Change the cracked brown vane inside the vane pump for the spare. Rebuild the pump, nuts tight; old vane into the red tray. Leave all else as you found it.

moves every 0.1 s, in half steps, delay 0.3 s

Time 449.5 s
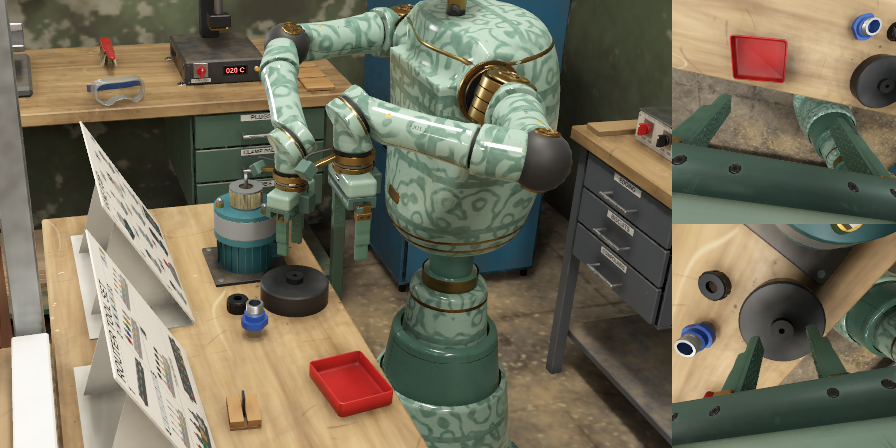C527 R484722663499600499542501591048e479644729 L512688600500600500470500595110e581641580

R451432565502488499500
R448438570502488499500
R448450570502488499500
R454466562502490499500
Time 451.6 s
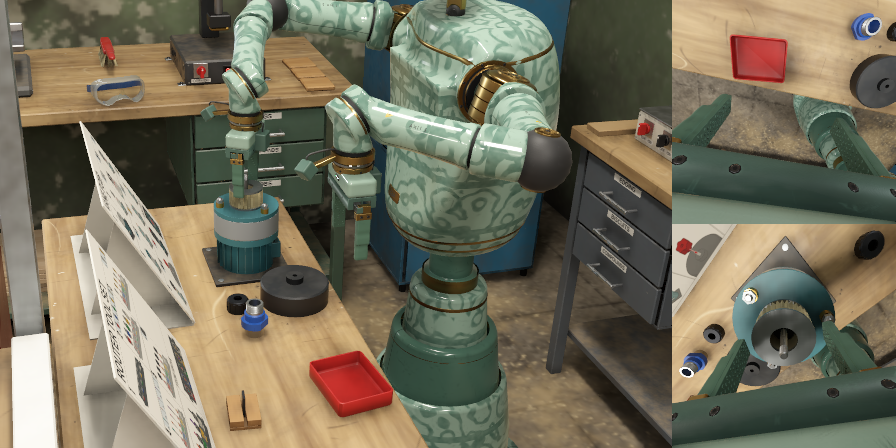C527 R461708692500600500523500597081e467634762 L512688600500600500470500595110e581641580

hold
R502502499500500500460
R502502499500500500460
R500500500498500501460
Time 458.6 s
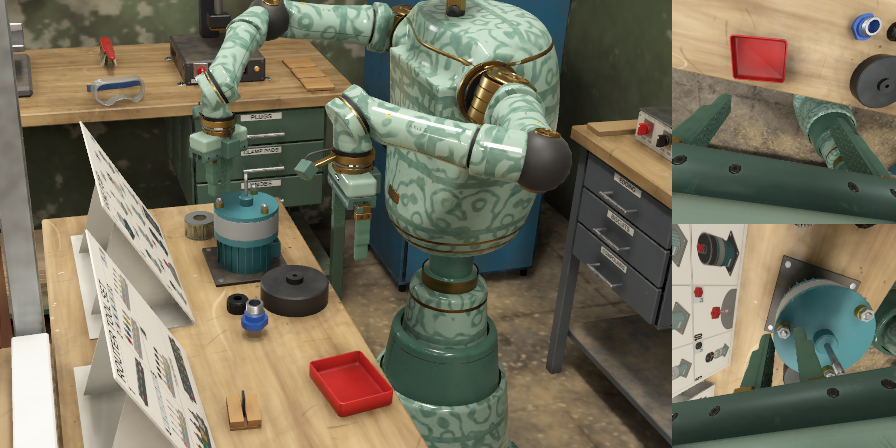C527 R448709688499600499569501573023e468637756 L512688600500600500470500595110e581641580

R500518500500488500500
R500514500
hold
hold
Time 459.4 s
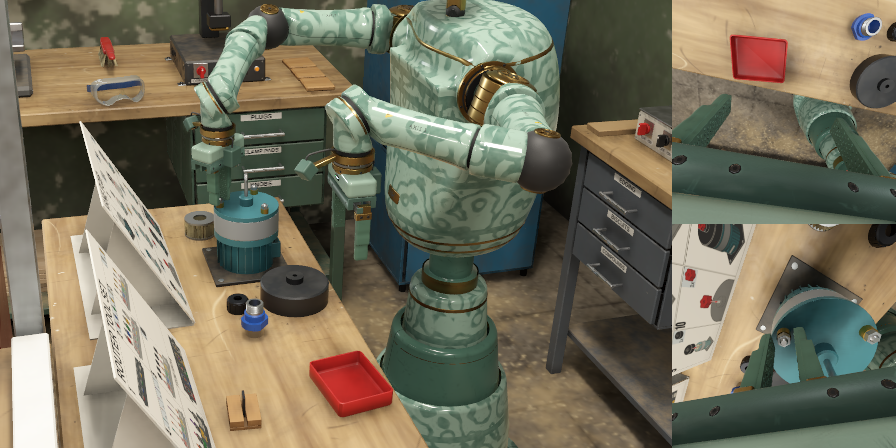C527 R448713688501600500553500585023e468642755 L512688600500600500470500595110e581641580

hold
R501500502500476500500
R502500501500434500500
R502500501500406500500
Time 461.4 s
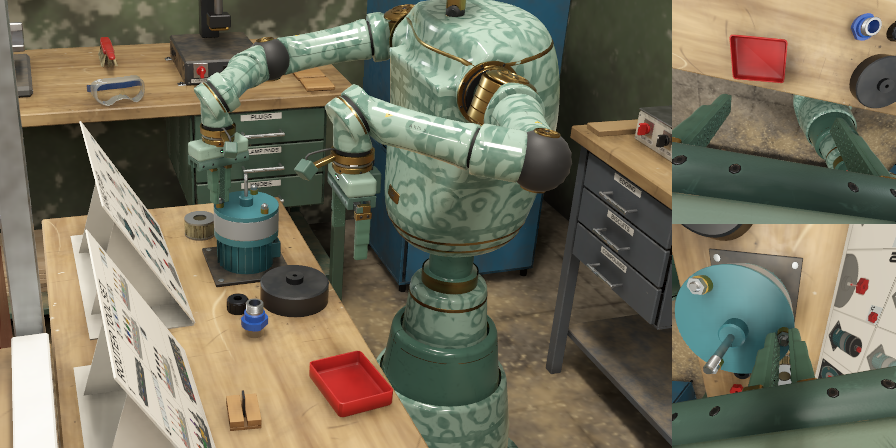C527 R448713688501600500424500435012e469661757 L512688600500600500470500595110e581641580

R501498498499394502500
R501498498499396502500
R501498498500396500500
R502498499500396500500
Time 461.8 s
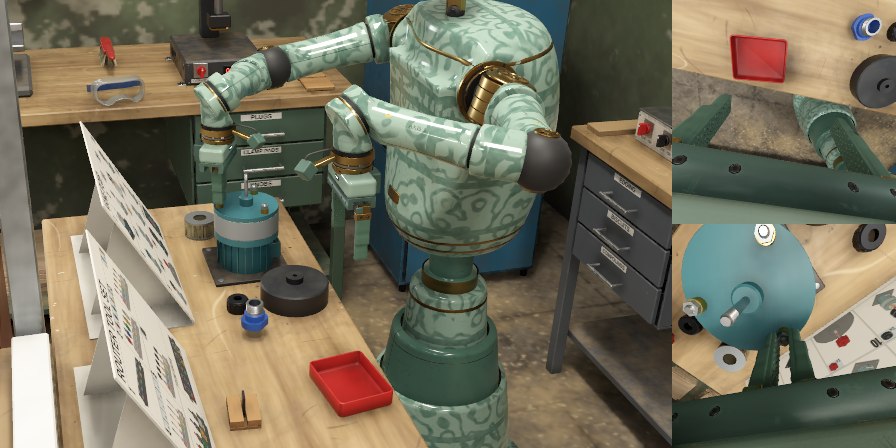C527 R448713688501600500494500400012e470665757 L512688600500600500470500595110e581641580

R500498500498396501500
R500498500498396501500
R500498500498396501500
R499498498500420500500
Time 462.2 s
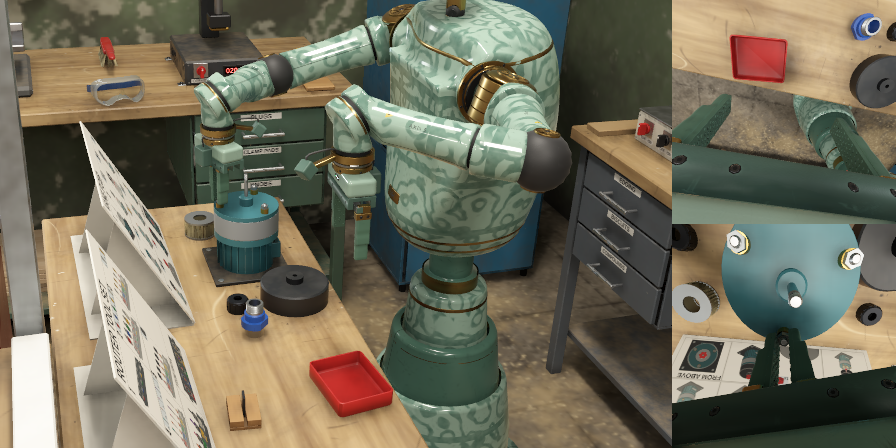C527 R448713688500600500568500426012e471669756 L512688600500600500470500595110e581641580

R499498498500462500500
hold
hold
R500498500498502501511
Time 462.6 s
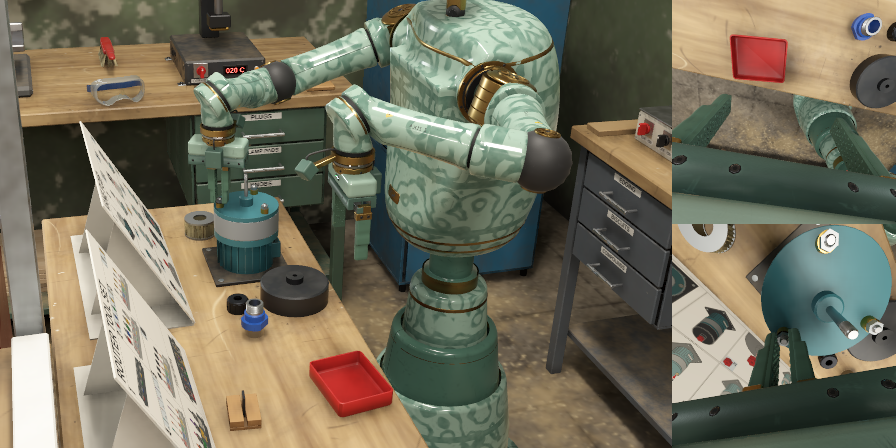C527 R448713688501600500600499491012e472673754 L512688600500600500470500595110e581641580

hold
hold
hold
R502500499500508500500
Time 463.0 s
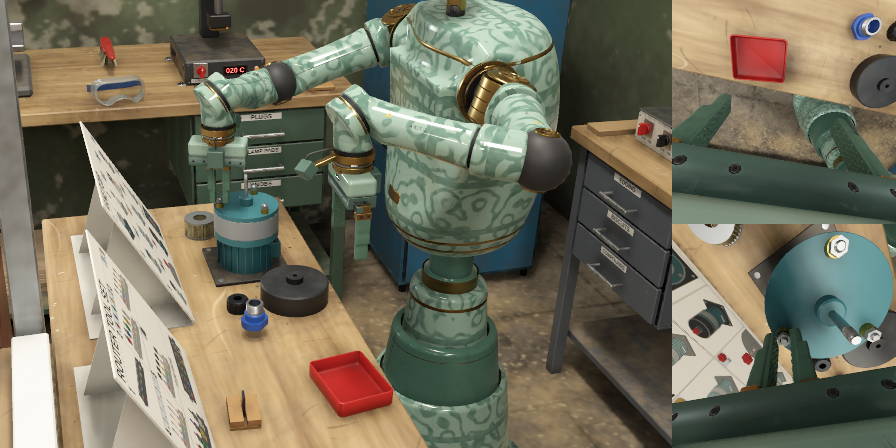C527 R448713688501600500600499495023e473673755 L512688600500600500470500595110e581641580

R502500499500544500500
R500500500500584500500
R501498502500602500500
R501498502500606500500
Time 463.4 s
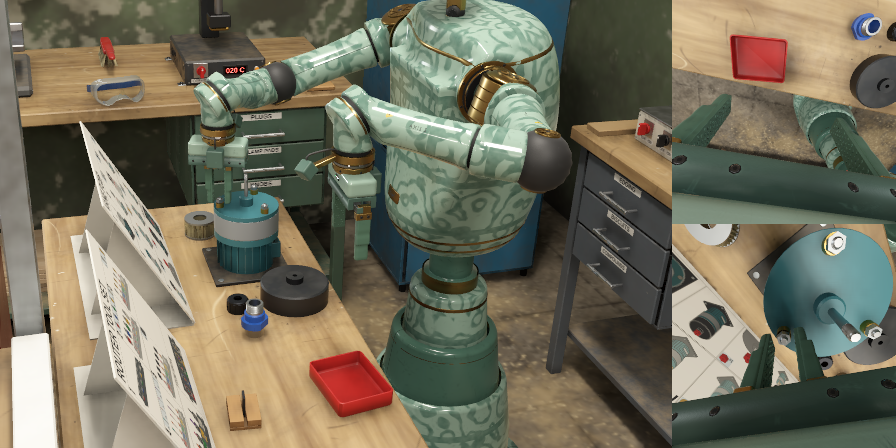C527 R448713688501600499599499487023e472673755 L512688600500600500470500595110e581641580

R501498502500604500500
R501500502499606498500
R500500500499604498500
R500500500502604499500
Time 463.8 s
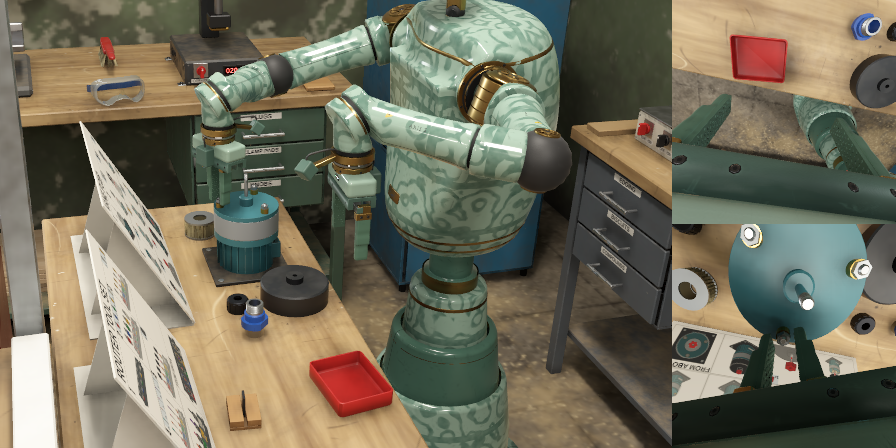C527 R448713688500600499563500422023e471669756 L512688600500600500470500595110e581641580

R500498500502604499500
R502498501500604500500
R502498501500606500500
R501498502500604500500e497486503
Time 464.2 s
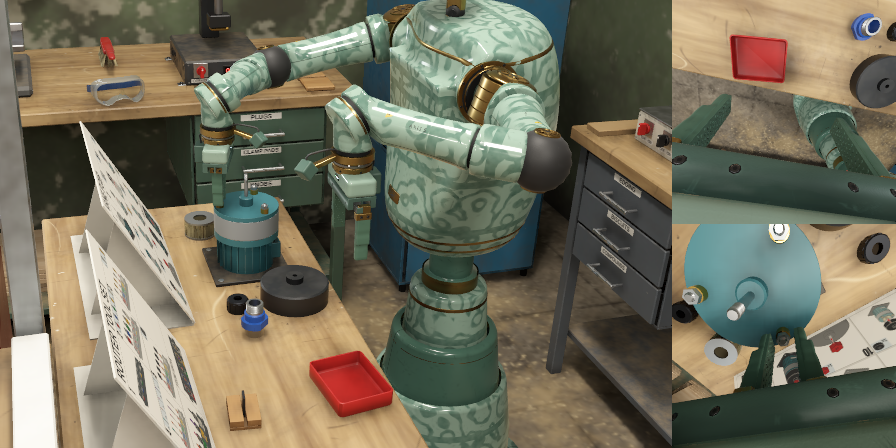C527 R448714688500600500487500401023e469664757 L512688600500600500470500595110e581641580

R501500502500606500500
R500500500500606500500
R500498500499604498500
R502498501499604498500
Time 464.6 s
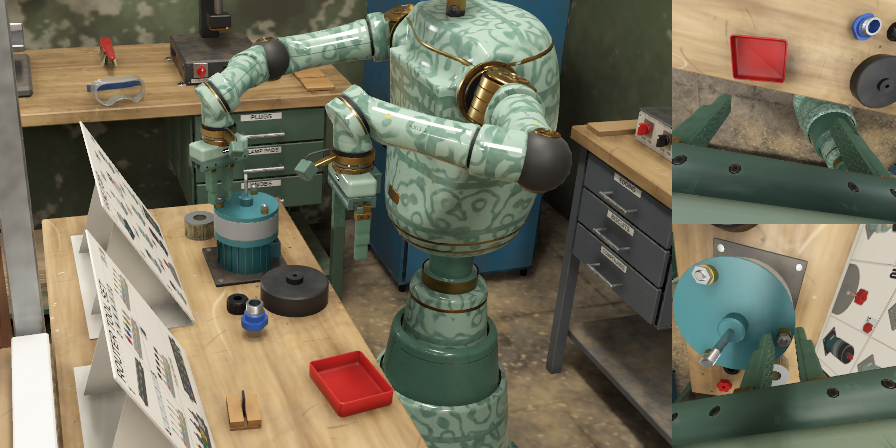C527 R448713688500600500420500441023e468660757 L512688600500600500470500595110e581641580

R502500501500604500500
R500500500500604500500
R501498502500604500500
R501498502500606500500
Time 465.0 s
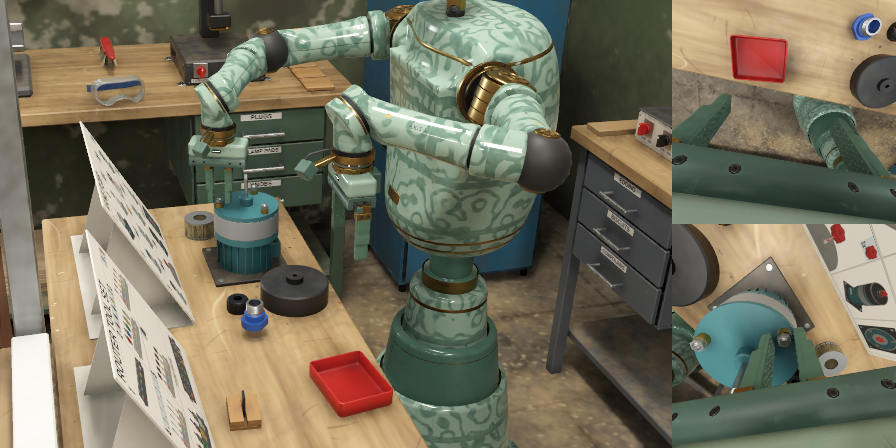C527 R448713688500600500401500517023e468656757 L512688600500600500470500595110e581641580

R501500502500604500500
R502500499499604498500
R502498499500604500500
R501498502500604500500
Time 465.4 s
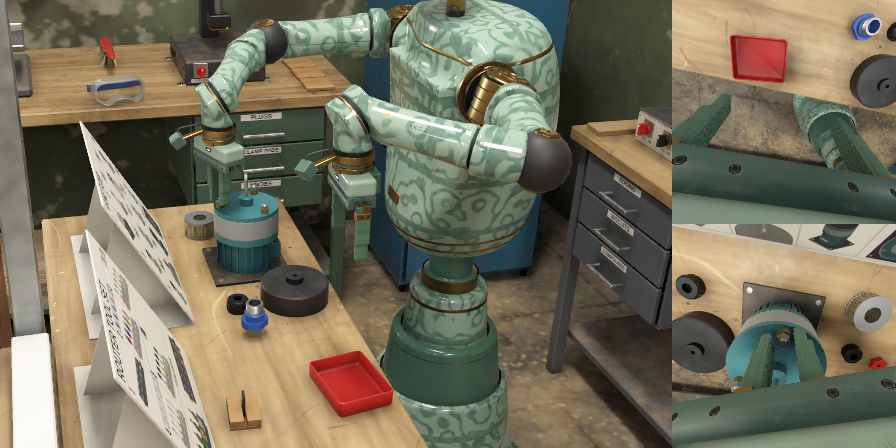C527 R448714688500600500444500583023e467650757 L512688600500600500470500595110e581641580

R501498502500606500500
R500498500500598500500
R500498500500560500500
R502498501500518500500
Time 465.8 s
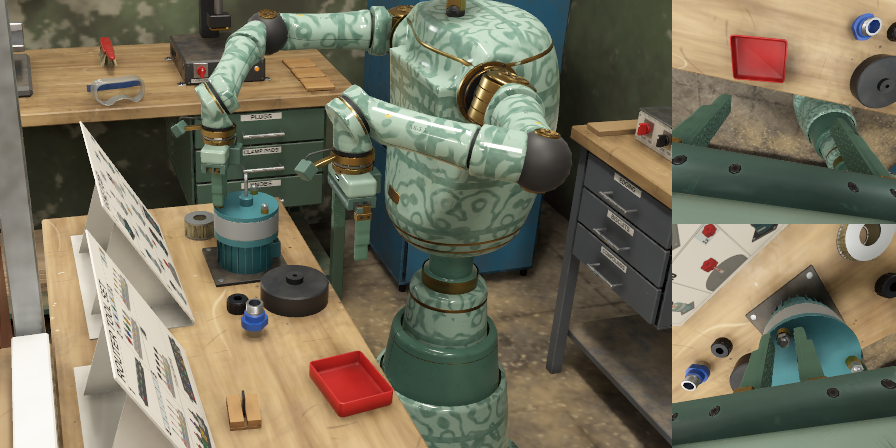C527 R448713688500600500520500598023e467645756 L512688600500600500470500595110e581641580

R502500501
R500500500500500500500
hold
hold
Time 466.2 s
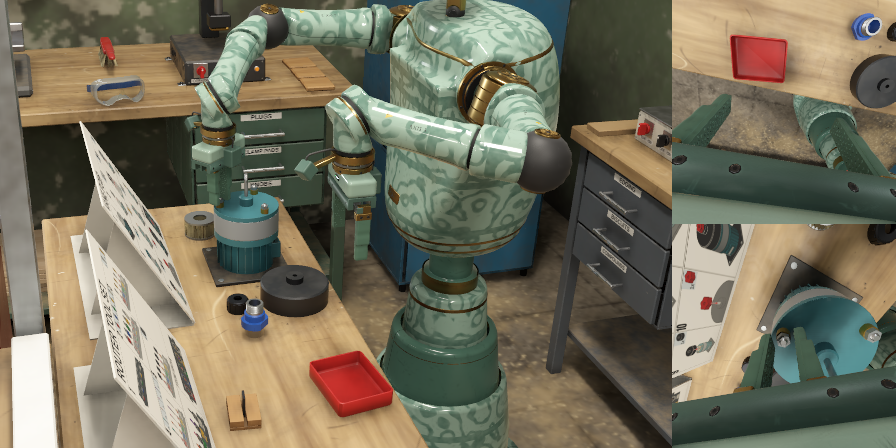C527 R448713688500600500555500584023e468642756 L512688600500600500470500595110e581641580

R501498502500500500477
hold
hold
hold
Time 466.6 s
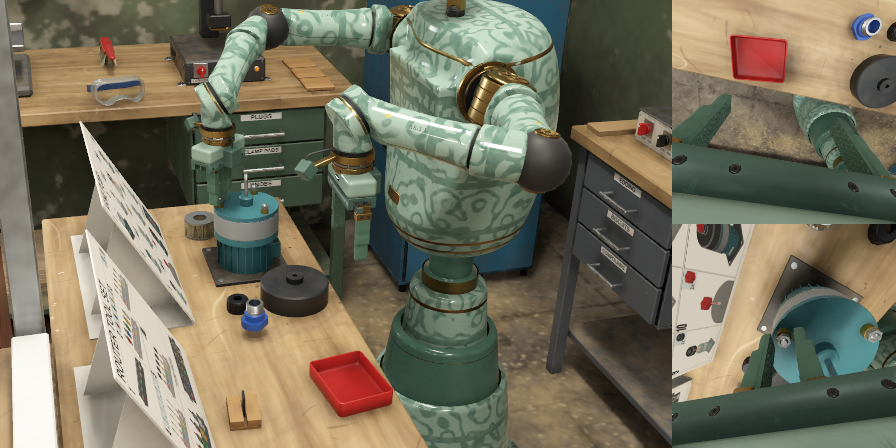C527 R448713688500600500555500584023e468642755 L512688600500600500470500595110e581641580

R502500501500492500500
R502500501500454500500
R502500501500416500500
R502500501500398500500
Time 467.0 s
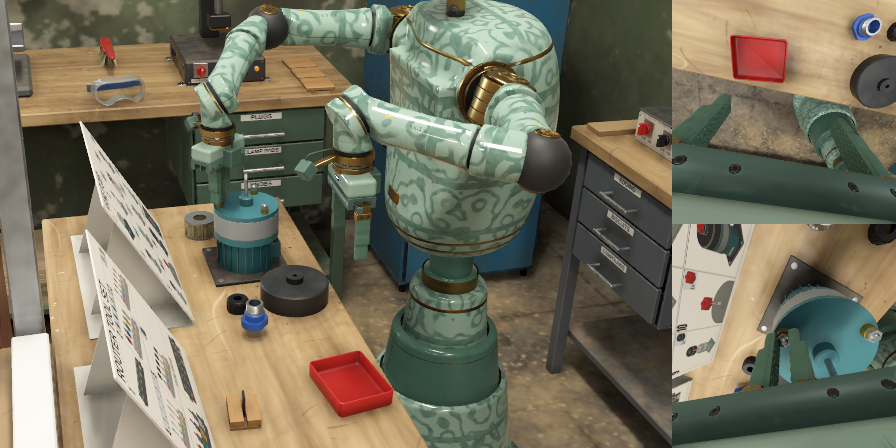C527 R448713688500600500554500584012e468642755 L512688600500600500470500595110e581641580

R502498501499394498500
R502498501499396498500
R502498501500396500500
R502498501500396500500
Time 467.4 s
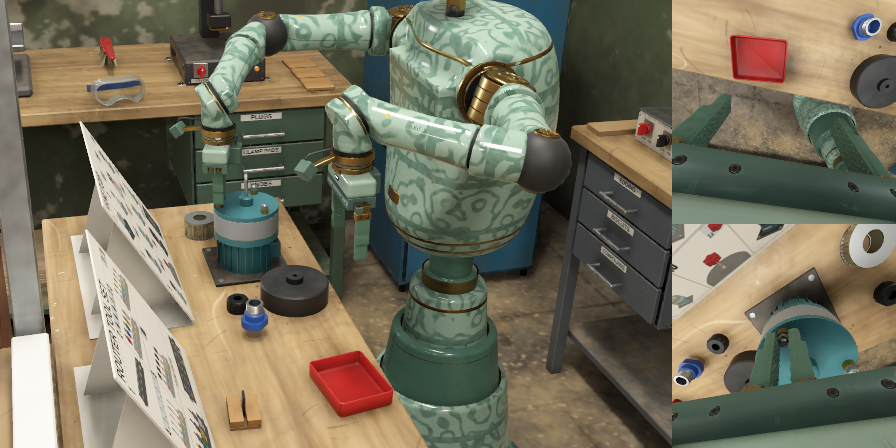C527 R448713688500600500493500600012e467646756 L512688600500600500470500595110e581641580

R502498501500396500500
R502498501500396500500
R502498501500396500500
R502498501500394500500
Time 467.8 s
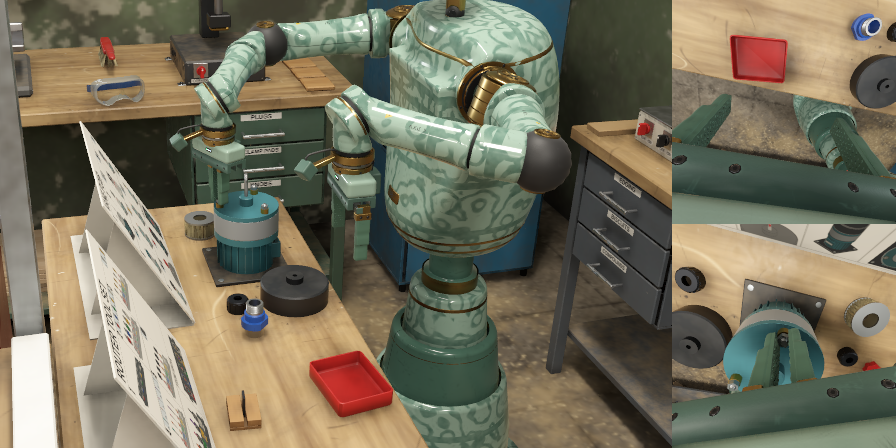C527 R448713688500600500424500565012e467652757 L512688600500600500470500595110e581641580

R501498502498394501500
R501498502500396500500
R501498502500394500500
R501498502500394500500
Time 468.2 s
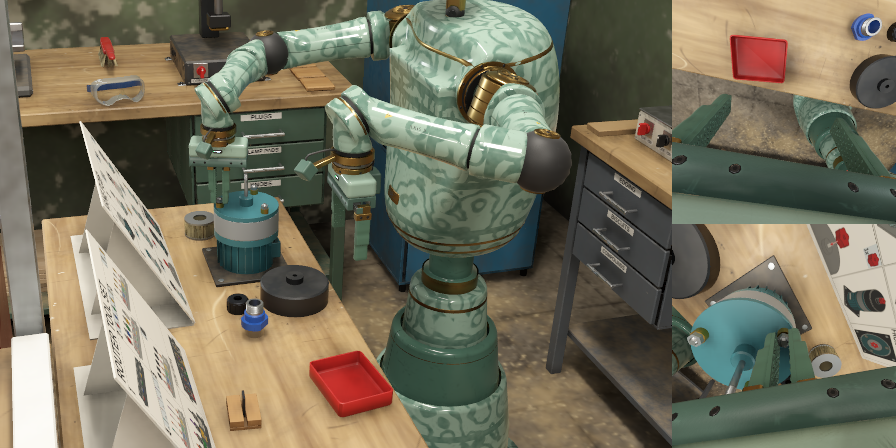C527 R448713688500600500400500490012e468657757 L512688600500600500470500595110e581641580

R501498502500396500500
R501498502500396500500
R501498502498396501500
R501498502498394501500
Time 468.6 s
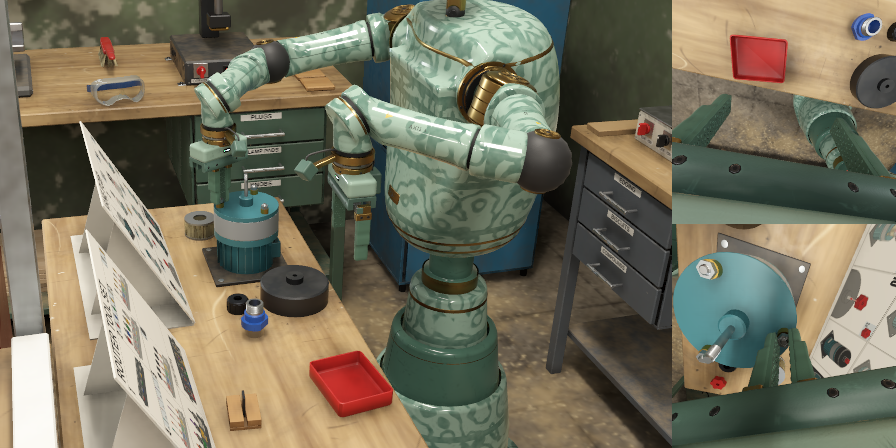C527 R448713688500600500438500421012e469662757 L512688600500600500470500595110e581641580

R501498502499394502500
R501498502499396502500
R501498502500394500500
R501498502500396500500
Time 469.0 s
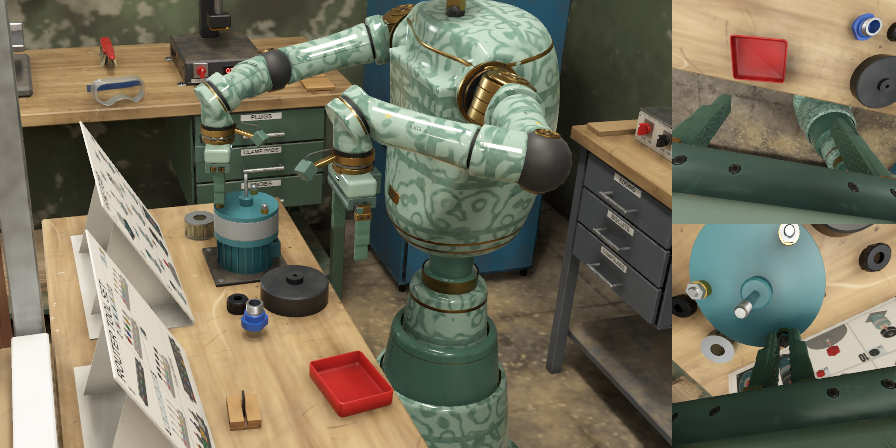C527 R448713688501600500514499401012e470666757 L512688600500600500470500595110e581641580

R501498502501396502500
R501498502501394502500
R501498502500404500500
R501498502500442500500
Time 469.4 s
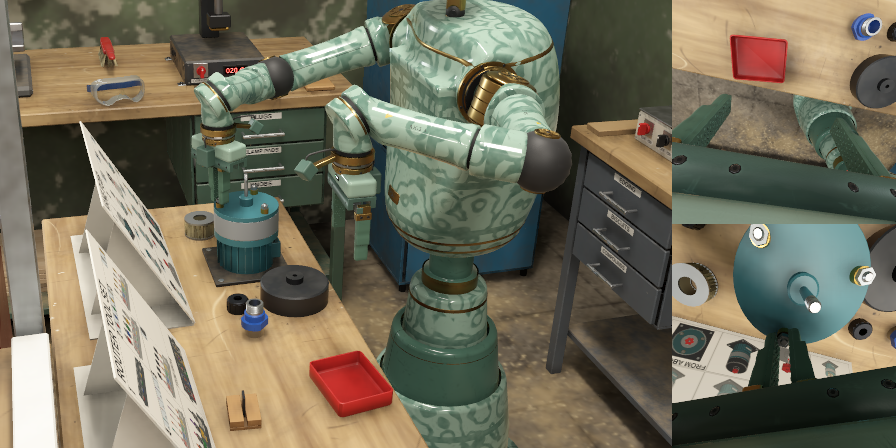C527 R448714688500600500581499441012e471670756 L512688600500600500470500595110e581641580

R501498502500480500500
hold
hold
R501498502500500500511
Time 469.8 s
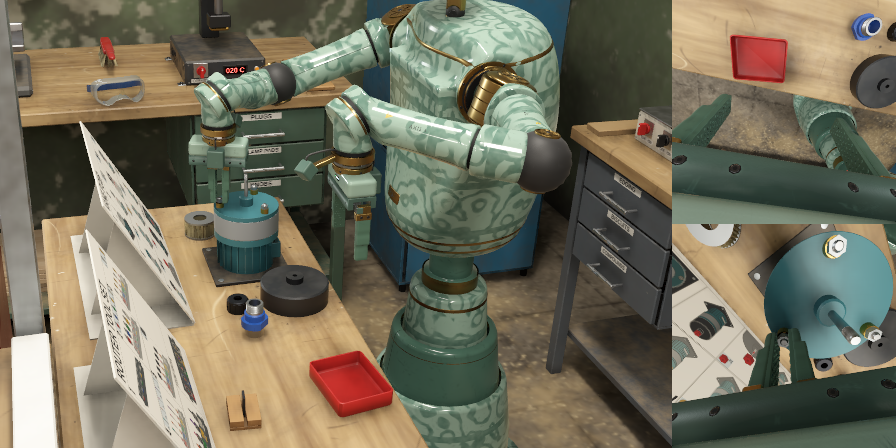C527 R448714688500600500600500494012e472673755 L512688600500600500470500595110e581641580

hold
hold
R502500499
R502500499500508500500
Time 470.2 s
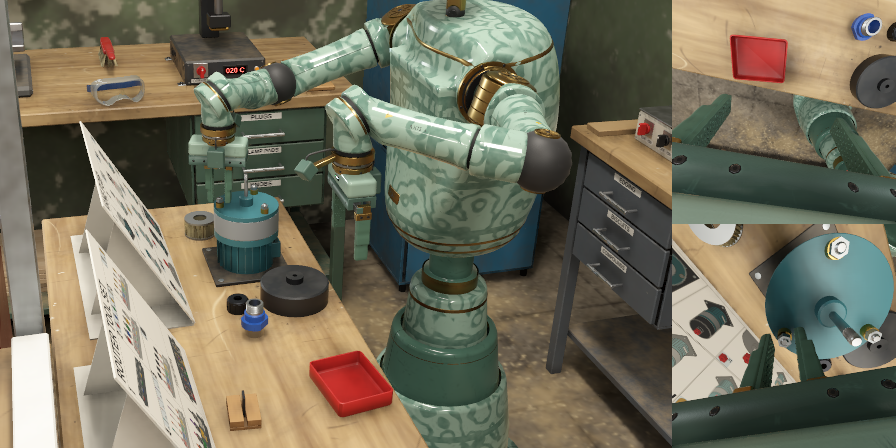C527 R448713689500600500600500495023e472673755 L512688600500600500470500595110e581641580

R502500499500546500500
R502498499500586500500
R500498500500600500500
R500498500500604500500
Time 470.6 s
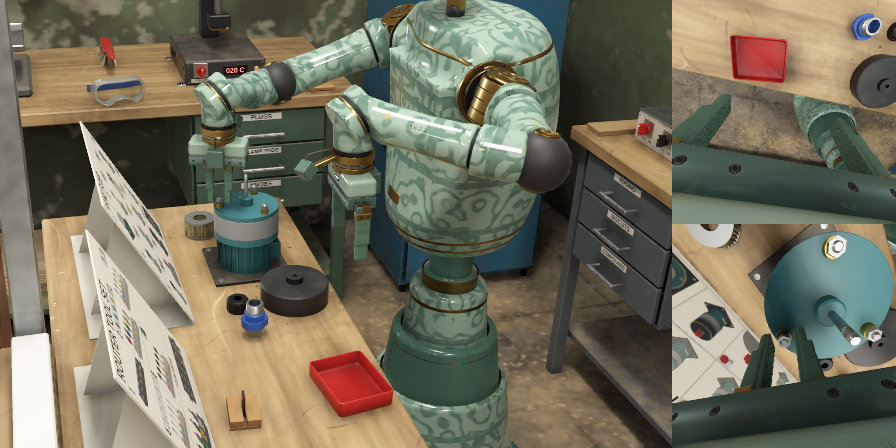C527 R448714688500600500599500487023e472673755 L512688600500600500470500595110e581641580

R501498502500604500500
R501500502500604500500
R500498500500604500500
R500498500500606500500
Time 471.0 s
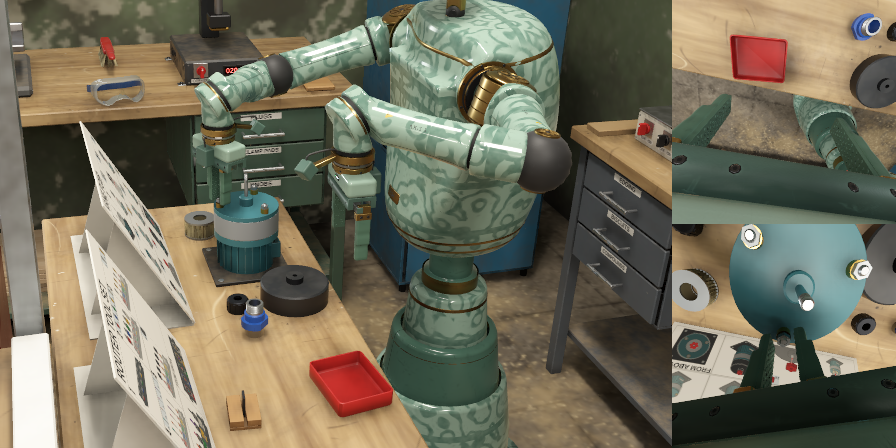C527 R448713688500600500563500422023e471669756 L512688600500600500470500595110e581641580

R502498499500606500500e497486503
R502500501499604498500
R501500502499604498500
R501498502500606500500
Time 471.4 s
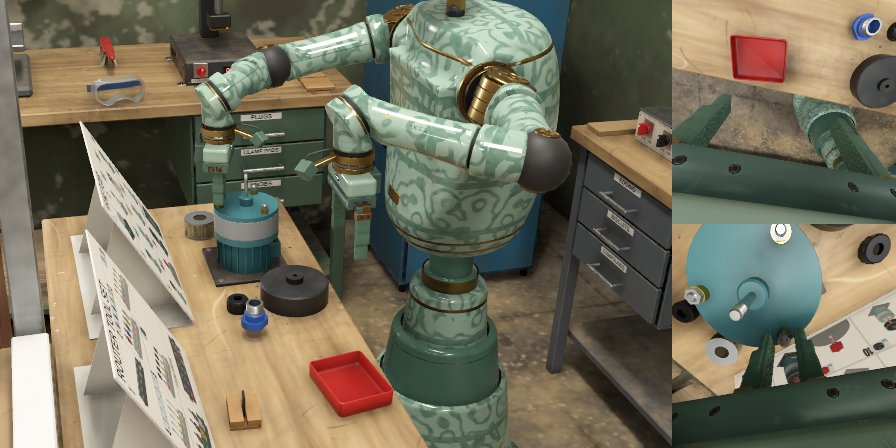C527 R448713688500600500487500401023e469664757 L512688600500600500470500595110e581641580

R500498500500606500500
R500500500500604500500
R500498500500604500500
R502498501500606500500
